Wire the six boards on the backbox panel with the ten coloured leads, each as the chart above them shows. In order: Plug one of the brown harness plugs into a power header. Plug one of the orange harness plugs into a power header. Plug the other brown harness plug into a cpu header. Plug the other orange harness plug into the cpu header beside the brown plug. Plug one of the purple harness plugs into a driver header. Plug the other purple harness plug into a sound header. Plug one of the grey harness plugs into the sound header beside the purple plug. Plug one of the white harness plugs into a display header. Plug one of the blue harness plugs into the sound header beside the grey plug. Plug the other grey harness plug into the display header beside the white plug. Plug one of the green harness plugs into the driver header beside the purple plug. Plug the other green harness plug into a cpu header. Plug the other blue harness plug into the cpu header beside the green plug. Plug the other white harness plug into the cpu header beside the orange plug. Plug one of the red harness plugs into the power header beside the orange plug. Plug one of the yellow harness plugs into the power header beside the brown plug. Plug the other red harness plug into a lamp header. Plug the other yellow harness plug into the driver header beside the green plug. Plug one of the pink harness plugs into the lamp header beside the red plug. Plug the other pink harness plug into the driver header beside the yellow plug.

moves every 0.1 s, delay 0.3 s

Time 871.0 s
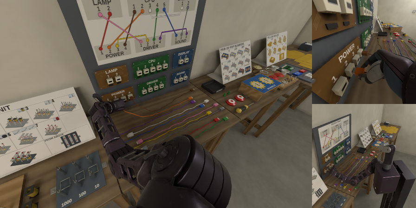C543 R440630395473571564590495543007t509525604i514551605m506538553r491537547l482535542e468611300 E435543

hold
hold
Rt508517495i502482493
Rt508511497i501488496
R501499497
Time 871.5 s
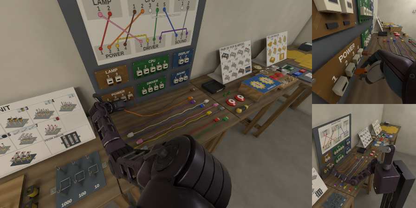C543 R440630395473572564590495543006t508526604i514551605m506538553r491537547l482535542e468611300 E435543

R502499495501500499500t505515496i501484495
R503500494t503513497i501486496
R503499493
R503499493500500499500
R503499494
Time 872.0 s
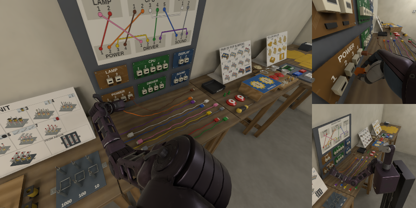C543 R440630394473571565590494543008t512524604i514552606m506538553r491537547l482535542e469612299 E435543

R502500496
hold
hold
hold
hold
